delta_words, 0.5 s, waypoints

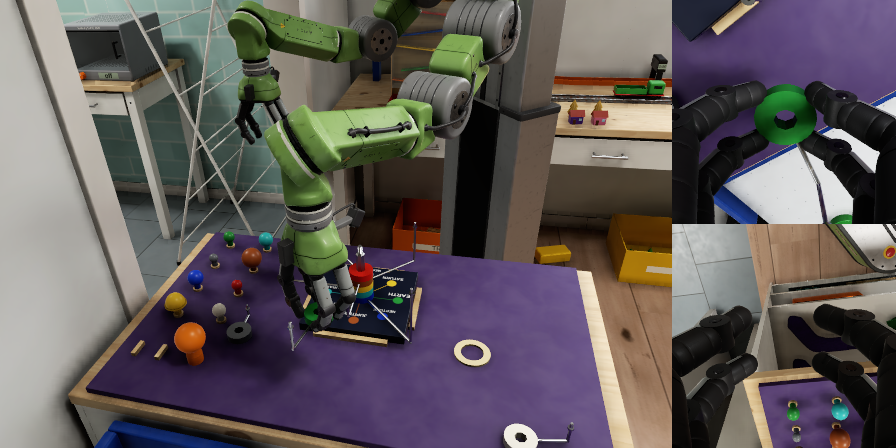R -193 455 1164, 0 100 0, 94 0 -35, 39, tips 19 -28 147, 18 27 147, -18 28 147, -18 -28 147. L -54 491 573, -1 100 0, 64 0 -77, 23, tips 19 20 146, 18 -19 146, -18 -18 146, -18 20 146. Base. Camera 1408, -3 52 85, 100 6 0

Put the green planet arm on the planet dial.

R right 0 tipaway 0 close 1t500500500i500500500m500500500r500500500 L right 24 up 31 away 58 ccw 47 close 15t500494498i500510497m500508497r500490497 B500500500
